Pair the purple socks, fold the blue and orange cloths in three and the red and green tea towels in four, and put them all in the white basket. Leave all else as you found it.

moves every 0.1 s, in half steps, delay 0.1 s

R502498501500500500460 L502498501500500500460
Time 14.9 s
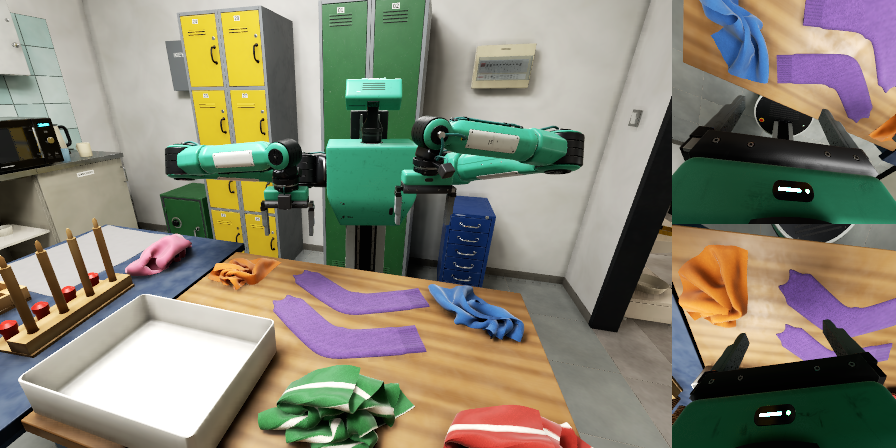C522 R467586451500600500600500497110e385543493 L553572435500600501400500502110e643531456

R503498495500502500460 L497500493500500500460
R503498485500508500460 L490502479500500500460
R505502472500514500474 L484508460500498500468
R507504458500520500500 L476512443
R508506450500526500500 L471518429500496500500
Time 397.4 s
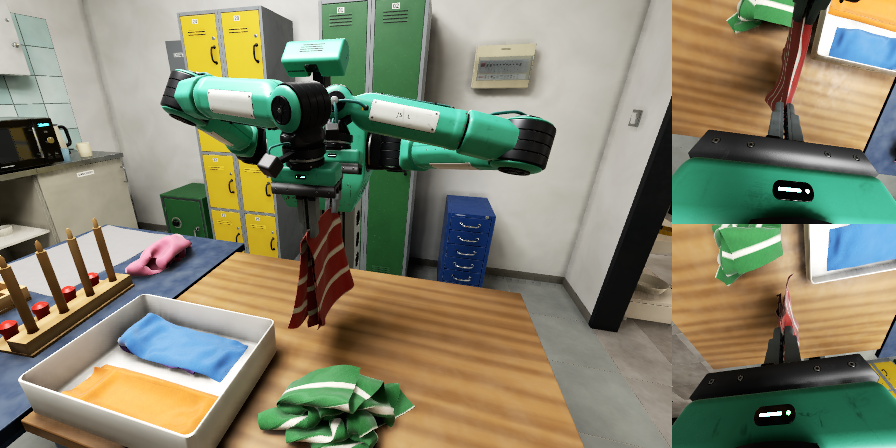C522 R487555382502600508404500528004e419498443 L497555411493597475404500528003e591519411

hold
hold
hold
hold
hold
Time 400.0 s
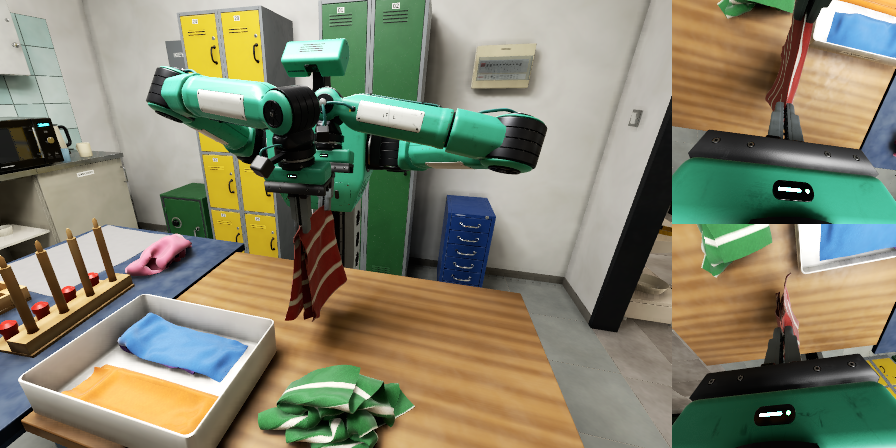C522 R483557391503599510404500528004e410496445 L492557420494597478404500527003e585518408

R475510533506500499500 L477514537506500499500
R475512533 L475516536504500498500
R471514531503500499500 L472516534504500498500
R471514528503500499500 L470516533504500498500
R469518527 L470518530
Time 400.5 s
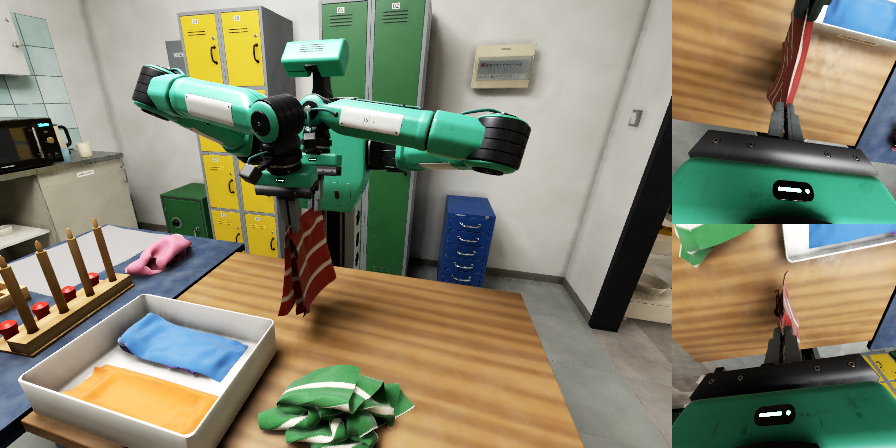C522 R476560399504599514404500528004e401495448 L486560428495598482404500527003e575518405

R470520523503500499500 L472522527503500499500
R475524522503500499500 L477528526506502499500
R482530519503500499500 L482534522
R490534515 L490538518503500499500
R496536509 L498540513
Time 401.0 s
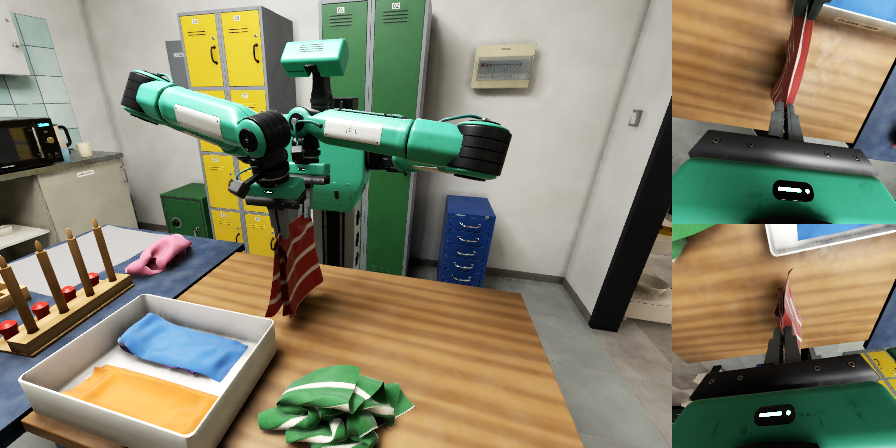C522 R470568405505598517404500528004e394497449 L480567434496599485404500528003e566521403

R505536503501500503500 L507538507501500503500
R514534497501500506500 L514536500501500506500
R523528494501500506500 L524532497503502507500e547528506
R530524492501498506500 L531528494503502507500e553520512
R533520491501498506500 L533522494e558520511
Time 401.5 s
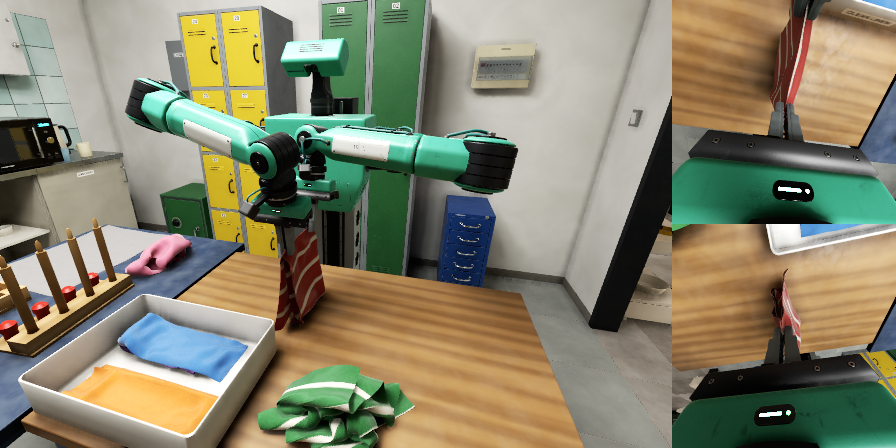C522 R474576405502598518404497528004e397501446 L483576434492599486404496528003e570527403

R535518492501500506500 L535520495502500504500
R533518491501500506500 L533520494504500505500
R530520492501498506500 L533522494501502506500
R530522492501498506500 L532524495501502506500
R529522493499500504500 L529526496502502504500
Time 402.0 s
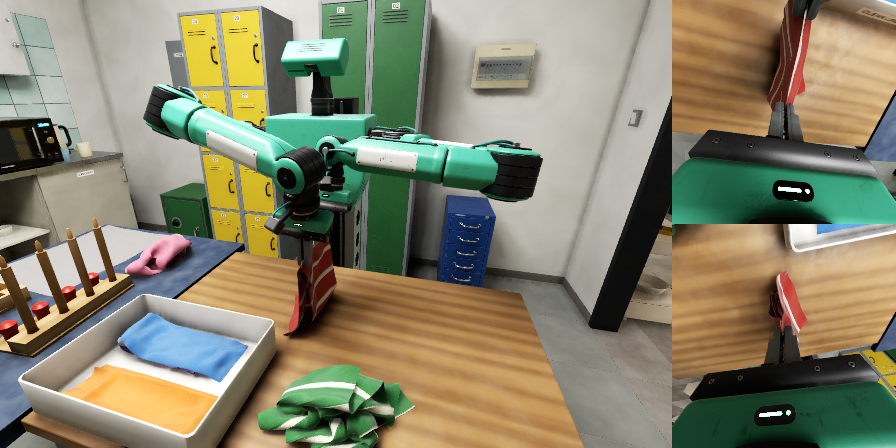C522 R484583402496598520404491526004e411506441 L493582431486598487405490529003e588533408

R527524492499500504500 L528528495502500504500
R526526494499498504500 L527528497502500504500
R526528494 L527530497
R525528493499500504500 L527532497501502503500
R521530495 L524534497
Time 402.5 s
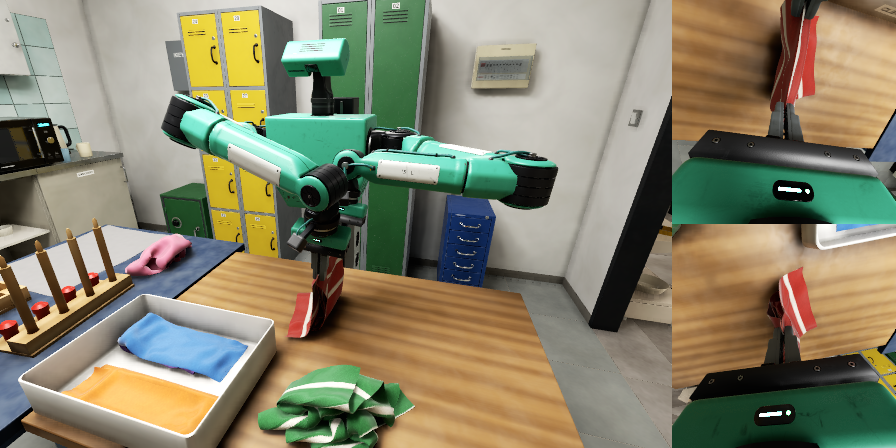C522 R490589400493598520404488526004e419510439 L500589429483598489405487529003e598538413

R521530495501500503500 L524534497501500503500
R521530495499498502500 L521534498501500503500
R521532495498498503500 L521534498501502503500
R518534495 L521536498501502503500
R517534497499500504500 L520536499499500504500
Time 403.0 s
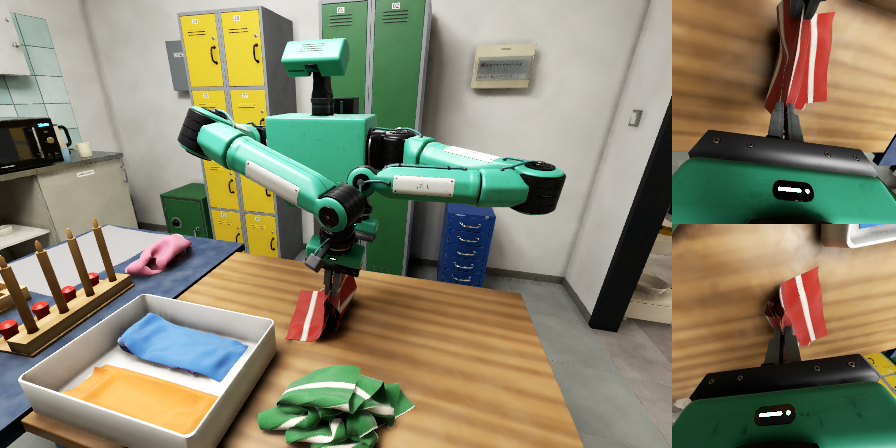C522 R496598398490597520404485525004e427516437 L506598427481597489406485530003e607543419

R517534497 L517538500
R515534496498500503500 L516538499499500502500
R511536498 L513538499
R510536500497500501500 L512540501497502501500e517508514
R508530498497500501500 L509536501e514510512
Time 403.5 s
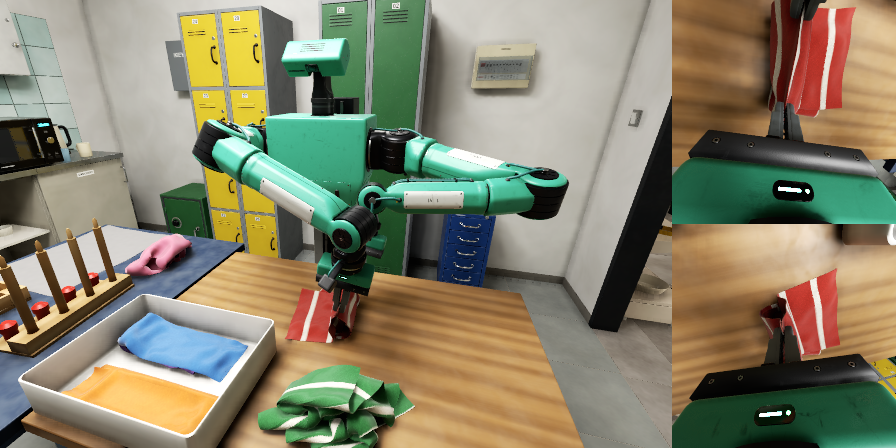C522 R501609397488597520405483525004e435524435 L511609426478597488406483530003e614548425

R506526499497500501500 L508528503e509514511
R503518499 L505522503e507512507
R502514501 L502516504e505504503
Re500516500 L499510504500500500500
hold
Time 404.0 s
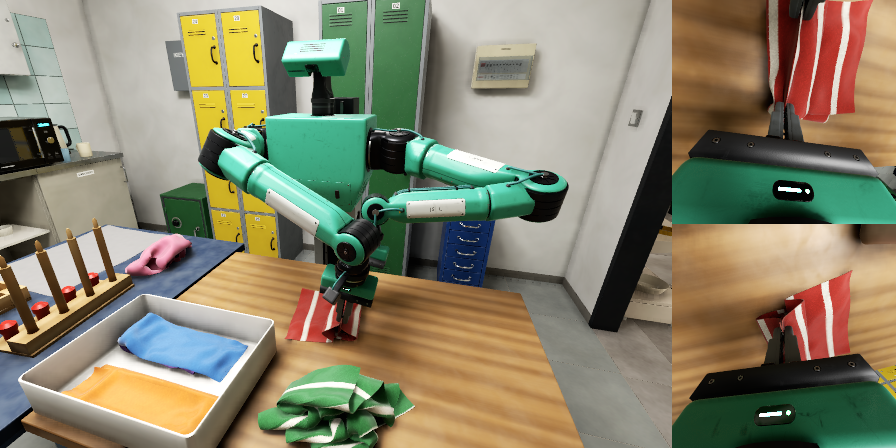C522 R502615396488597519405483525004e437528435 L512614426478597487406483531003e616550427

L499500504
hold
R499498502499500502532 L501498503500500500533
R499496502 L502498504
R502494501 L502498504
R503492502 L502494501
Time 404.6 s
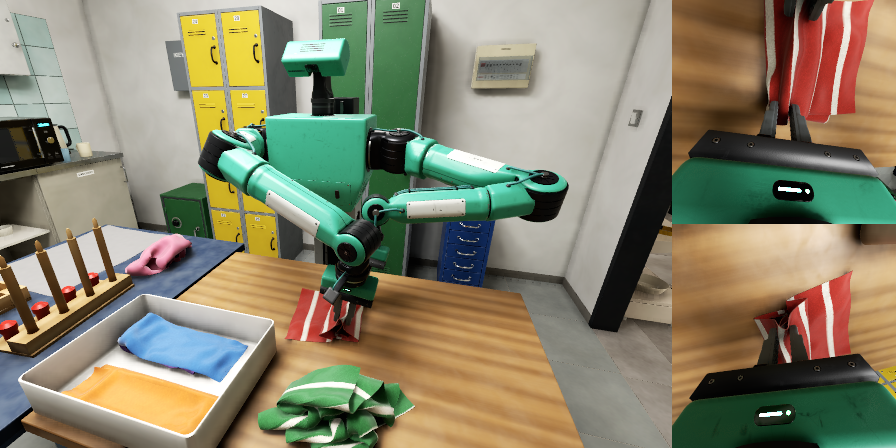C522 R502614396487597518405483526028e437528435 L512614426478597487406483530029e616550427

R503490502 L503492499
R502488501 L504490501
R502488501 L503488502
R502490501 L501488503
R501490503 L499490502
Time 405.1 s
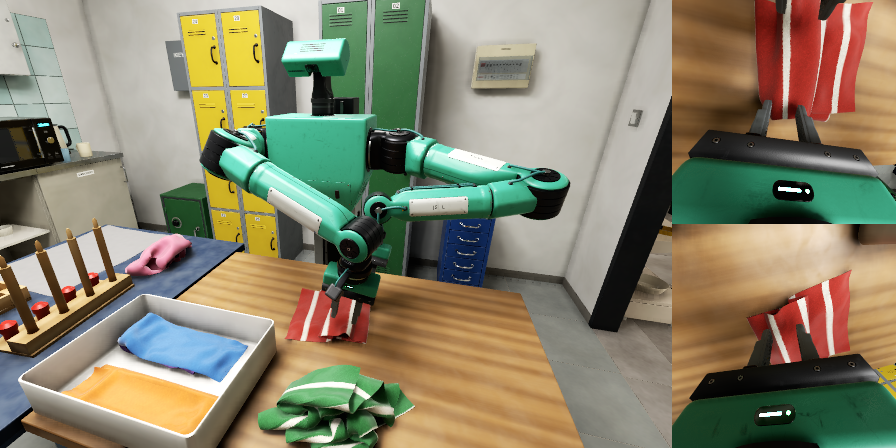C522 R503612396487597518405482526036e438527435 L513613425478597487406483531036e617549428

R501492503 L499492502
R501494503
L501496503
hold
L499498502
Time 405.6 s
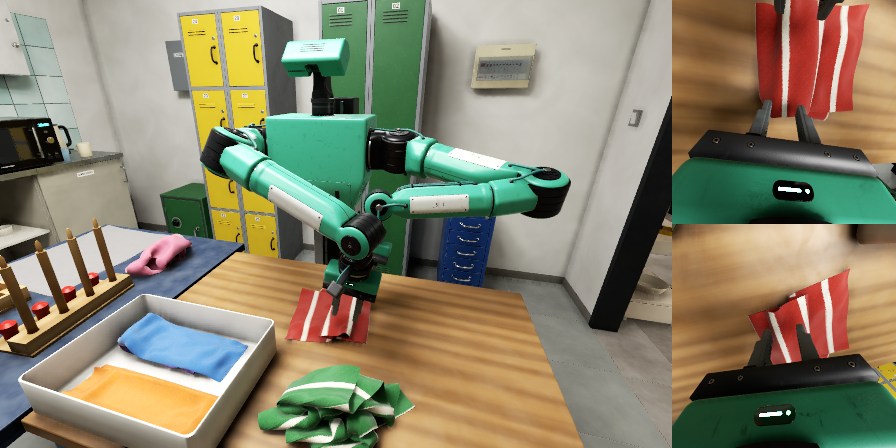C522 R504611396487597518405482526036e438527435 L513611425478597487406483531036e617548428

hold
R498496503 L499496502
R496486502498498496500 L496486502499498497500
R493474500497498493500 L493476503499496494500
R486464500494496491500 L483466503498494492500
R476462503494494488500 L472464505500492490500
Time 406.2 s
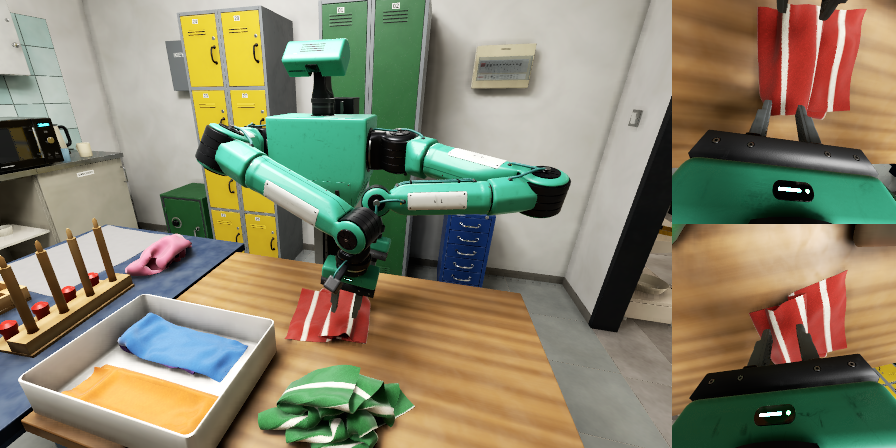C522 R503608395490598517404486525036e436525435 L513608425481597487405485529036e616547427

R459476506492492490500 L453476511500490490500
R446494509495492494500 L437494517500488493500
R442504511495492494500 L429504522499490494500e400508441
R442506514495492494500 L431506523501490496500
R443506516495492494500 L431508523499490497500
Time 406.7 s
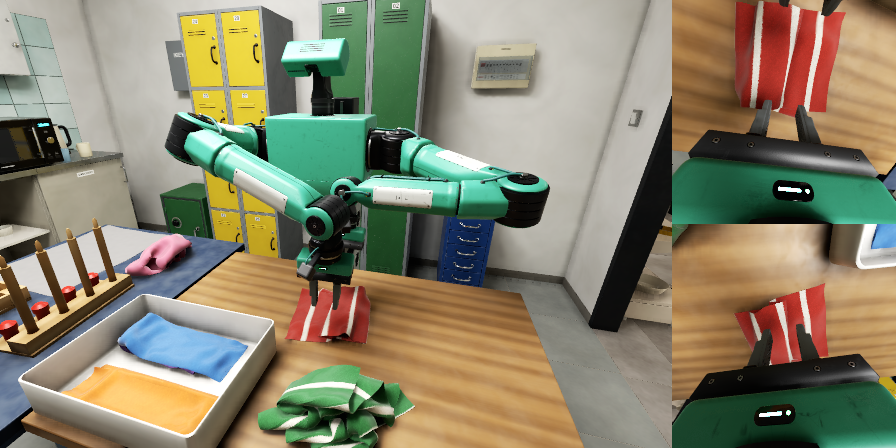C522 R489605397497599510402495517036e416518437 L497605429490598485402493519036e591548410

R444512515496492495500 L432512521498490496500
R449526511495494497500 L439526518498492496500
R454538510495496497500 L445538516499494497500
R465542508498496496500 L459544513499496497500
R475540507498496496500 L472540510
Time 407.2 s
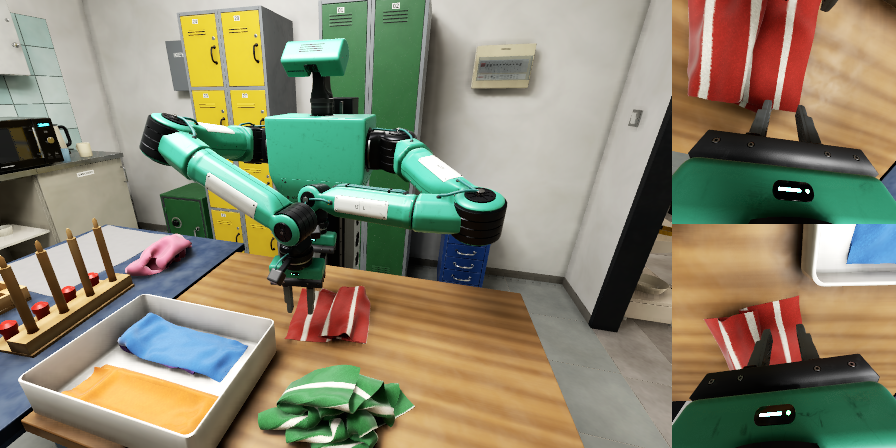C522 R478612400500600506401499513036e405519439 L482612433494599484401496512036e572554404

R484532506 L481532506498498499500
R489522505 L488522504e484506499
R496512502 L494510505e491500499
L496502502500500500500
L499498502
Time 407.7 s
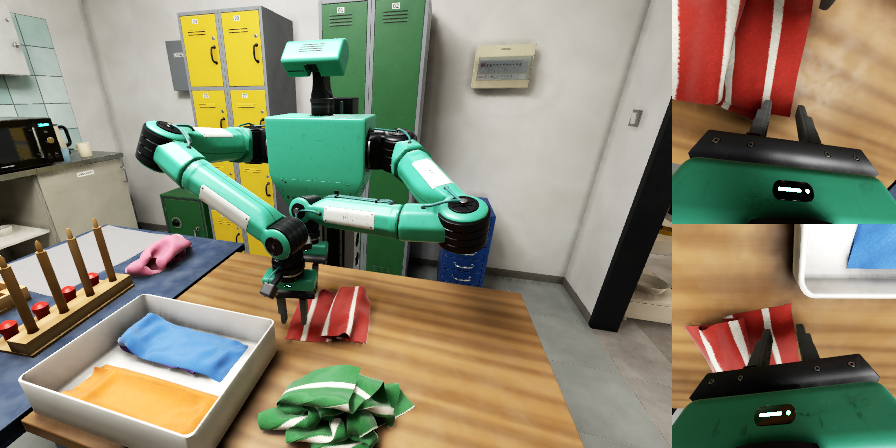C522 R475618400501600505401501511036e401524439 L479618434495598483401497511036e565558403

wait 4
L500498500
hold
hold
hold
R498500503499500497496 L500502500498500499496
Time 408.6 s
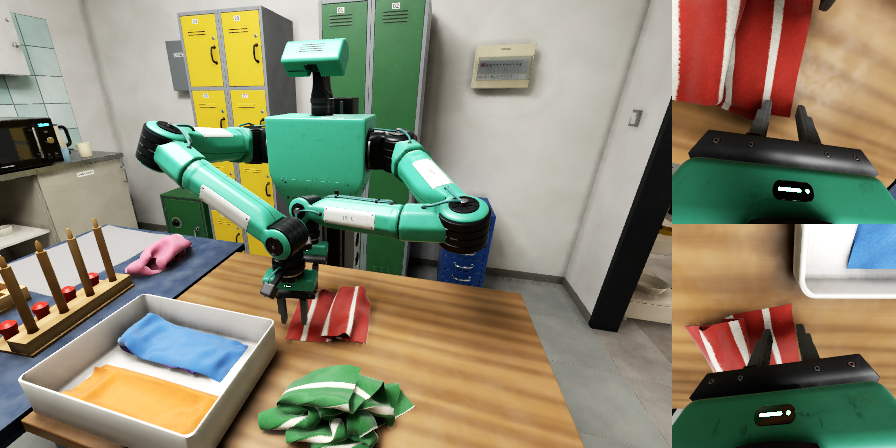C522 R475618400501600505401501511036e401524439 L479618434495599484401497511036e565558403

R497504505498502496500 L498504499495500497500
R495508507499504494500 L499510497493502495500
R494512508500504493500 L499514497493502493500
R497516508500504493500 L499518497493502493500
R498518506500504493500 L498518499493502495500
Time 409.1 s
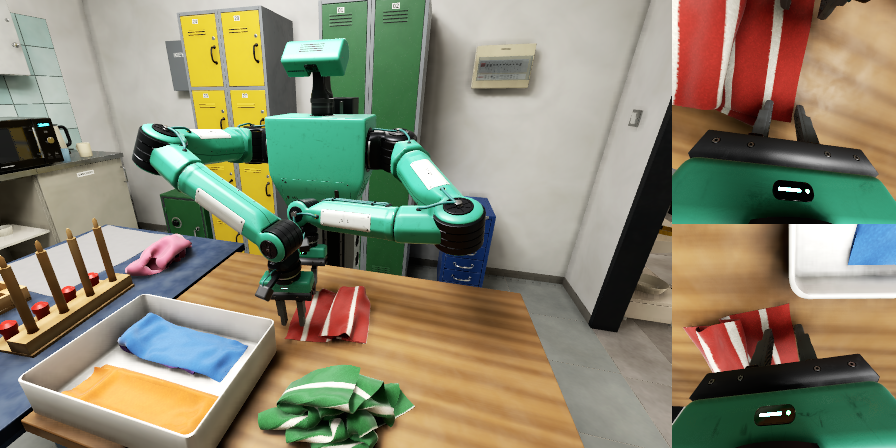C522 R474621401507600505401506514032e397526440 L478621432499598478401502512032e562559403

R499518502 L502518501495502497500
R499514502 L502514501
R501510503 L501510503
R501506503 L501508503
hold
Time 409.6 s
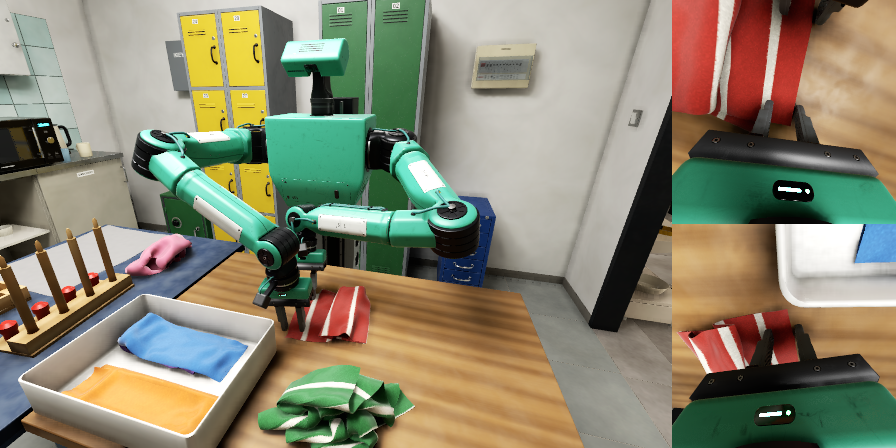C522 R474625401509600505401508515032e397529440 L479624432501597476401504513032e561560403

hold
hold
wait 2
R494504501500500500490 L496506502502500501490
R491504503 L491506503
hold
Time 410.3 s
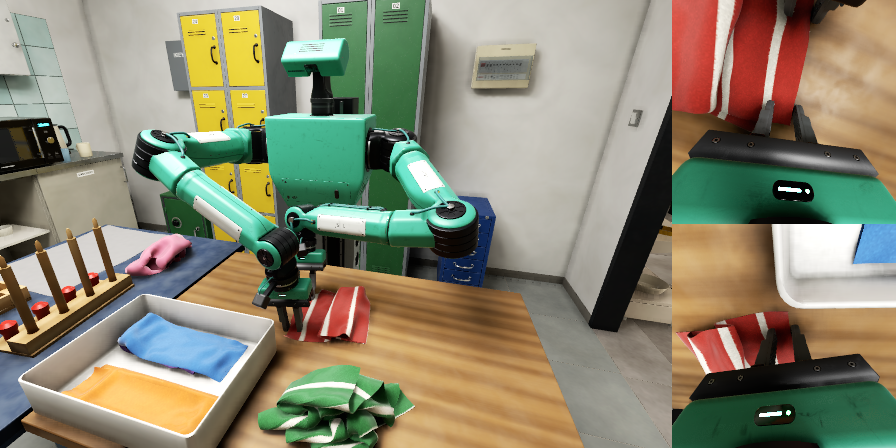C522 R473625401509600505401508515022e397529440 L478624432501597476401504513023e560560403

hold
hold
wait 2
R491504503500500500490 L493508503501500503490
R488504504 L489508502
R491502503 L493508503
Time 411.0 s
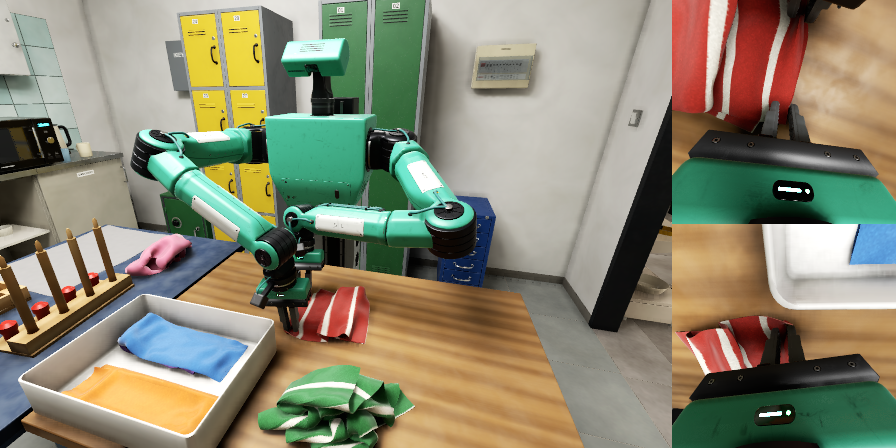C522 R472625402509599505401508515011e395529440 L477624432501597476401504513015e559561403

hold
hold
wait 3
R491504503500500500494 L493508503500500500493
R488504504500500500494 L491508503500500500493
hold
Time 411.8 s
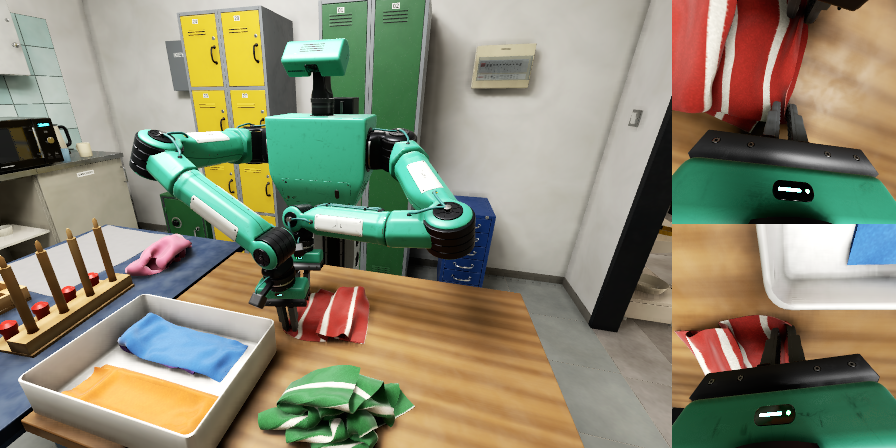C522 R472625402509599505401508515009e394529441 L476624432500597476401504513008e558561403

R494504501 L496508502
R496504502501500503500
hold
hold
hold
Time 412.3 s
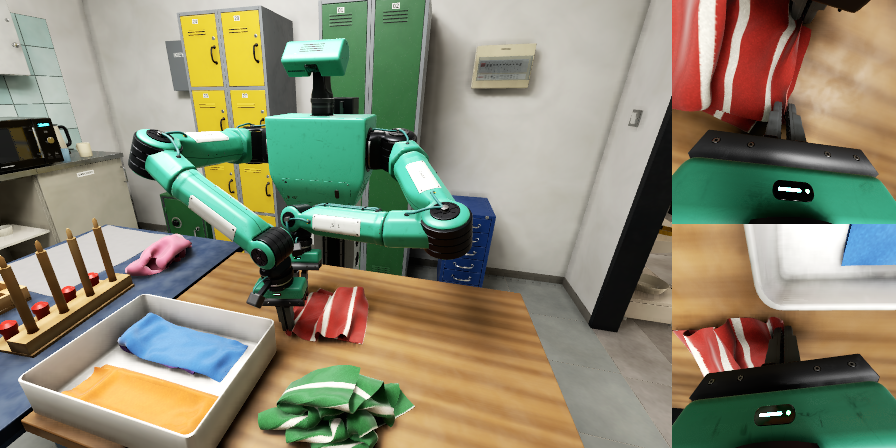C522 R471625402509599505401508515003e394528441 L475624433501597476401504513008e557561403

L498504503502500501504
L498500503
L499494502
L499488502
L499488502
L499490502
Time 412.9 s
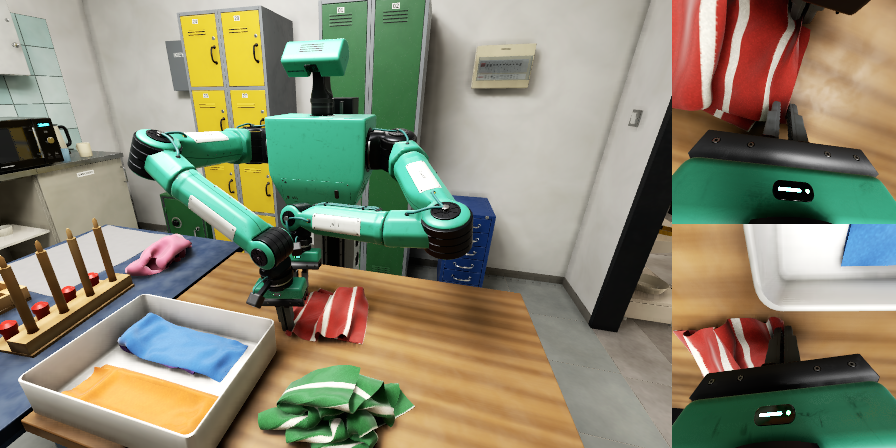C522 R471625402509599505401508515003e394528441 L475623433500597477401504513012e557561403

hold
hold
L501498503
hold
L499498502500500500528
L502498501
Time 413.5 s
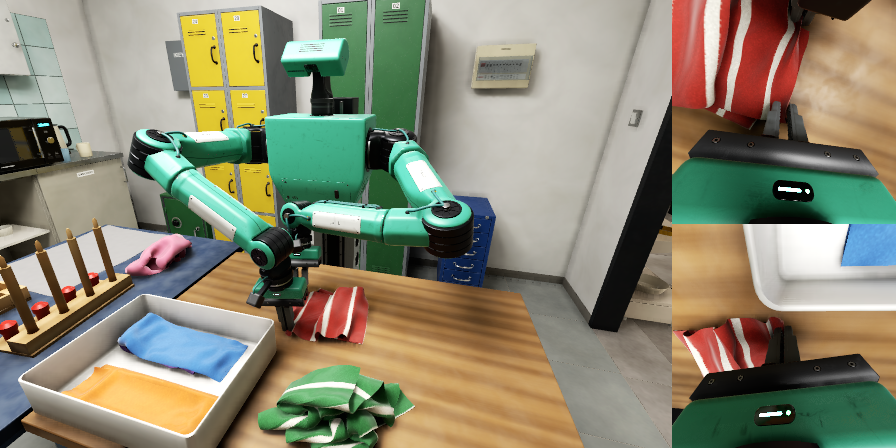C522 R471625402509599505401508515003e394528441 L475622433500597477401503513012e557560403

L504498501
L507496500502500501500
L508496498503500502500
L512496496502500504500e526490501
L514496497504500505500
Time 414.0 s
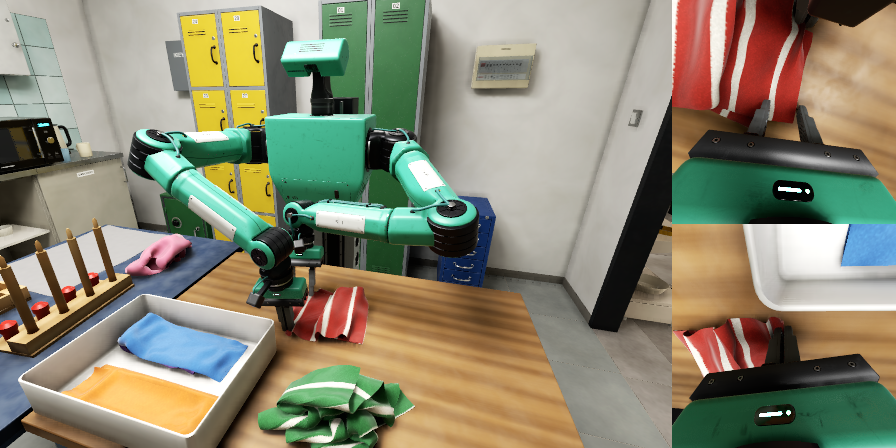C522 R471625402509599505401508515003e394528441 L477621432499598478401502513040e560560403

L510498500504502505500
L507502500505502503500
L502504501
L500504500502500501500
L499502502
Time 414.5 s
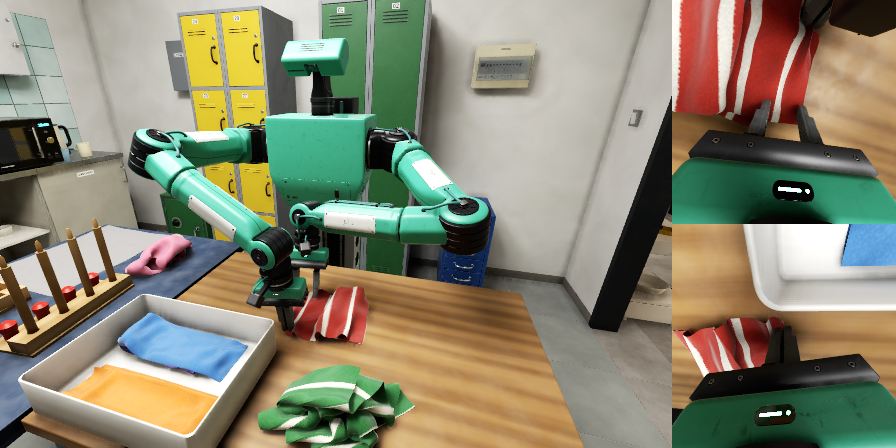C522 R471625402509600505401508515003e394528441 L479622432496598481401498514040e566559404

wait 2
L498500503
L495500504
L492500504
L489500505
L491504506
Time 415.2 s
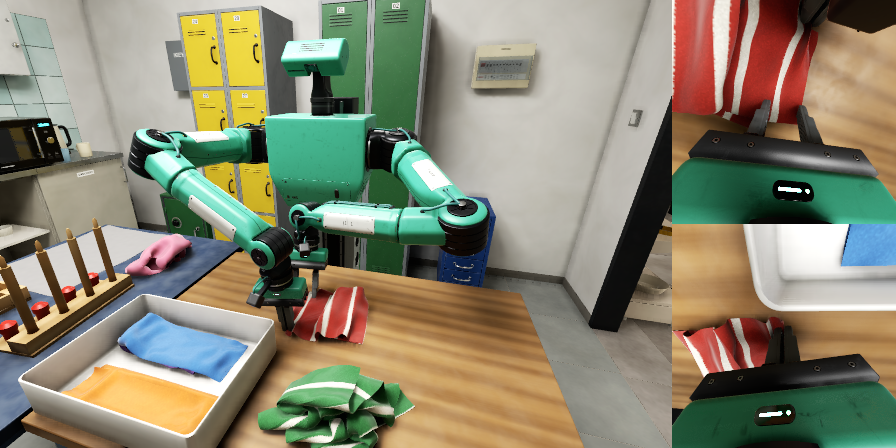C522 R471625402509600505401508515003e394528441 L478622432495598482401498514040e565559404

L492508504
L496510502
L499510502
L499508502
L499508502
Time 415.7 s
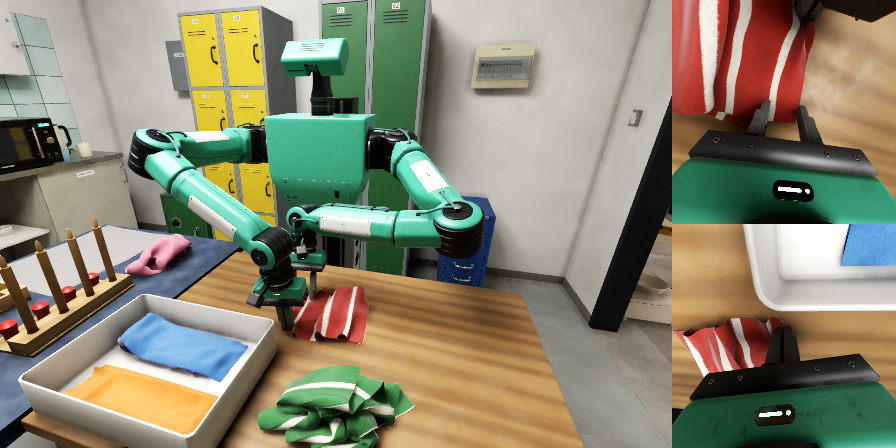C522 R471625402509600505401508515003e394528441 L477624433495598482401498514040e563561404

hold
hold
L496508502502500501490
hold
L494506501501500503497
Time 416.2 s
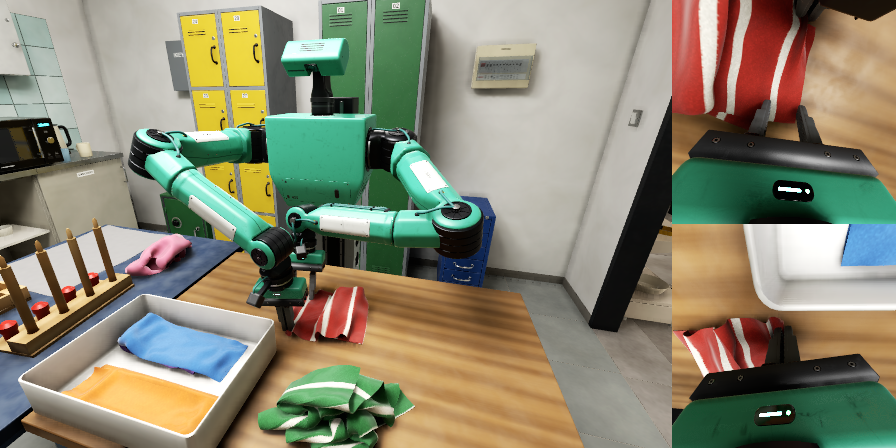C522 R471625402509600504401508515003e394528441 L477624433496598482401499514030e562561404

hold
hold
hold
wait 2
L496508502499500502490
L493508503
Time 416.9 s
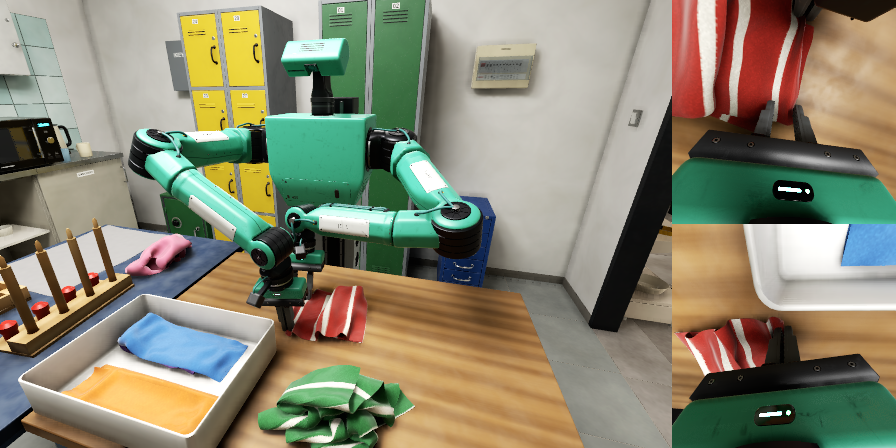C522 R471625402509600504401508515003e394528441 L476624433496598482401499514026e562561404

hold
hold
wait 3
L495506504502500501491
L492506504502500501491
L493508503502500501491
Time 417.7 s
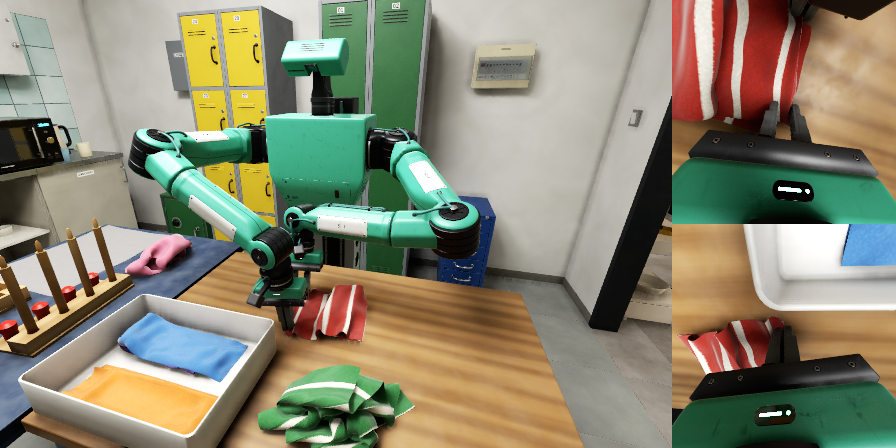C522 R471625402509600505401508515003e394528441 L475624433496598481401499514018e561561404

hold
hold
hold
L498506503499500502493
L499508502499500502495
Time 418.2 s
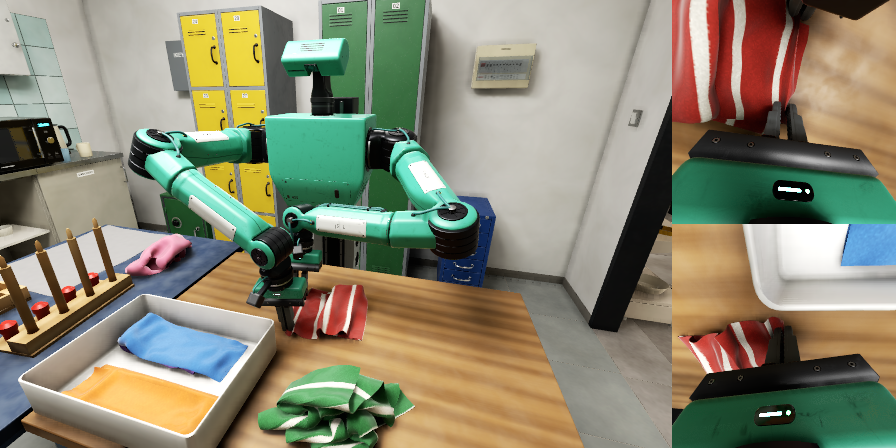C522 R470625402509600505401508515003e394528441 L475624433496598481401499514005e560561404

L499508502
hold
hold
R497502501 L499506502500500500490
R499496502 L501502503
R500490500502502501500 L502494501500502500500
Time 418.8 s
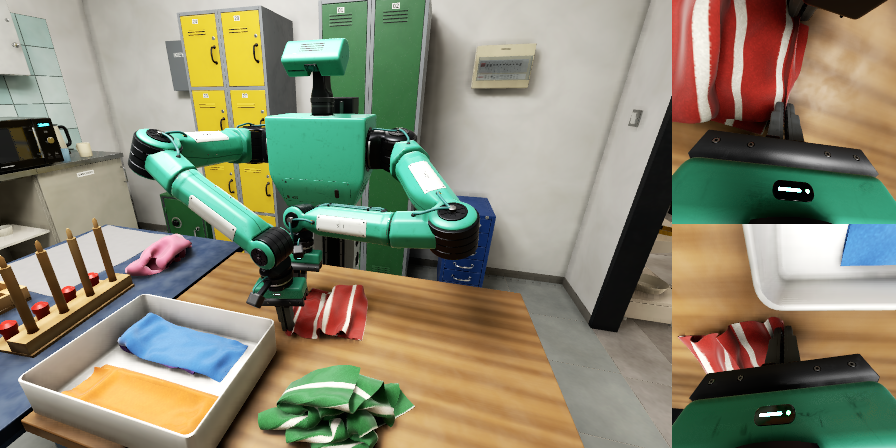C522 R470625402509600505401508515003e394528441 L475624433496598481401498514004e561562404

R503478499501504503500 L504482501500504500500
R504468501502504504500 L506472502500504500500
R504462501502502504500 L506464502500504500500
R506460499502504504500 L507462500500504500500e505472496
R506460499502504504500e513476499 L507460500498504499500
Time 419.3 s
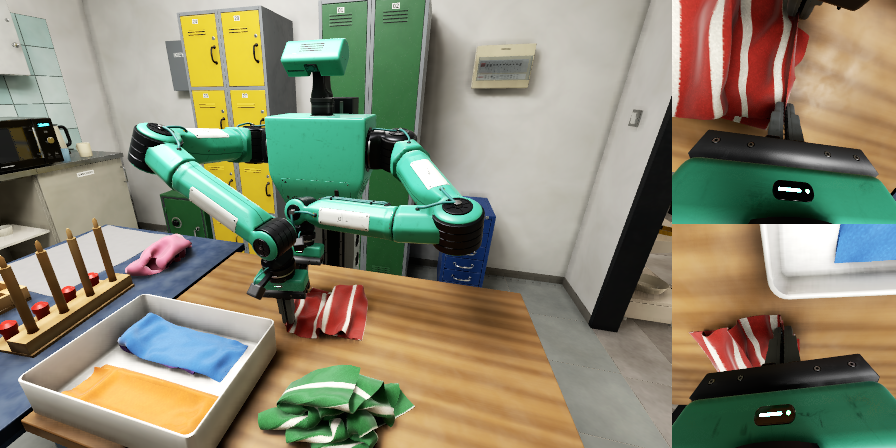C522 R471618402506600506402505517003e395525441 L476618432495598481402498517004e562559403

R506460499502504504500e516474499 L507460500497504501500
R504464501502504504500 L506466502498504499500
R504470501 L504472501500504500500
R502478501501502503500 L502478501
R500484500 L502484501500502500500
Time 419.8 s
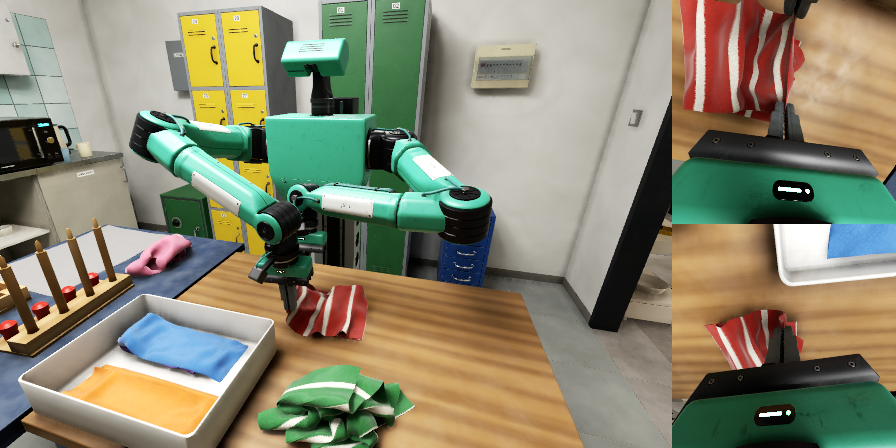C522 R473609401504600508402502521003e398518441 L478609432494598481402498521004e564552402

hold
R501496503 L501496503
hold
hold
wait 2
L499498502500500500540
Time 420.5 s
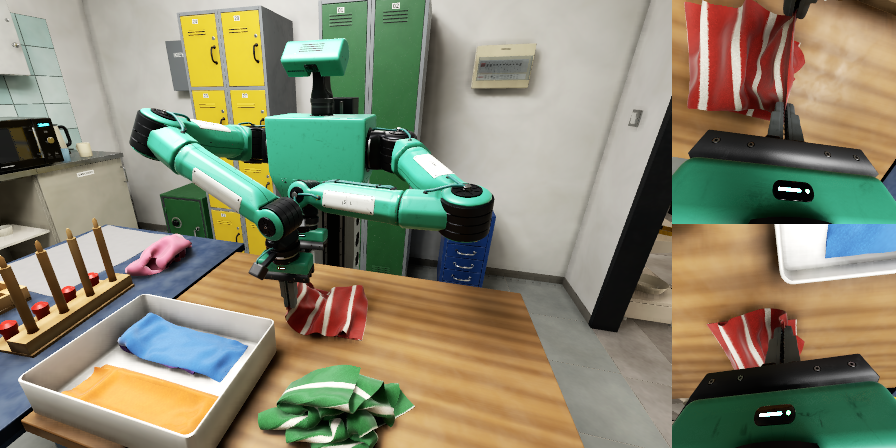C522 R473608401503600508402501521003e398517441 L478608432494598480402498521004e564551402

L499494502500500500540
L501492503500500500540
L501490503
L499490502
L499490502
